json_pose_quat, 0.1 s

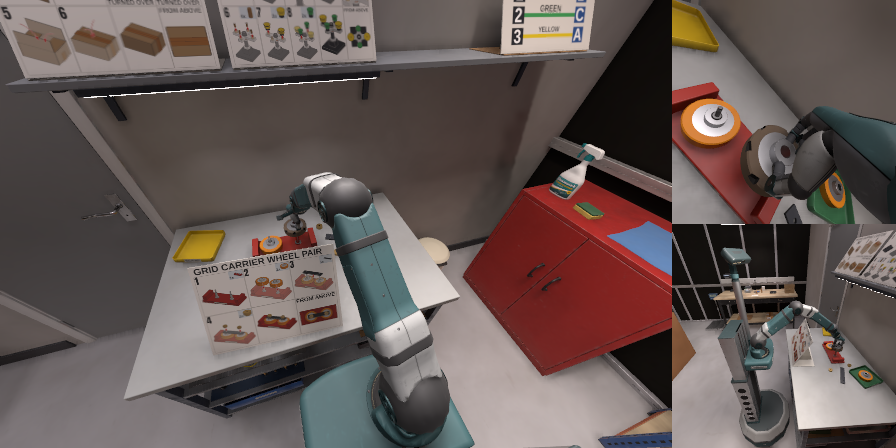R 721 126 130, -5 -1 -100, 99 16 -5, 18, tips 17 24 106, 17 69 108, 6 45 63. Base. Camera 19 150 792, 69 -20 -69, -28 -96 0
{"arm": {"position": [0.721, 0.126, 0.130], "rotation": [0.016, -0.646, -0.763, 0.018], "gripper": 0.018, "thumb": [0.017, 0.024, 0.106], "index": [0.017, 0.069, 0.108], "middle": [0.006, 0.045, 0.063]}, "base": [0.000, 0.000, 0.000]}

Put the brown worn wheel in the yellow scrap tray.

{"arm": {"position": [0.718, 0.125, 0.138], "gripper": 0.002, "thumb": [0.018, 0.036, 0.102], "index": [0.019, 0.055, 0.101]}}
